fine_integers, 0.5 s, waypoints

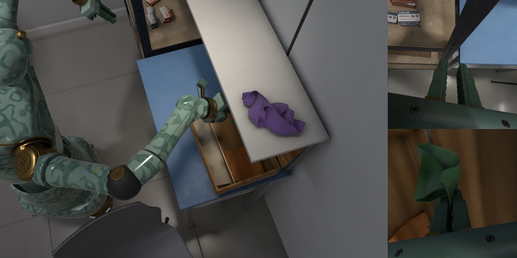R 788 -325 173, 81 -9 -58, 57 -6 82, 4. L 546 208 203, 55 -24 -80, -34 -94 5, 14. Base. Camera 437 -703 1144, 18 35 -92, 89 -45 0
78772,-32512,17341,17137,15458,7991,431,54606,20795,20311,28013,-4673,9113,1444,0,0,0

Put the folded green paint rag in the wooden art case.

80187,-32714,10107,19620,17699,5445,0,54621,20823,20282,28013,-4667,9102,1444,-20,0,2
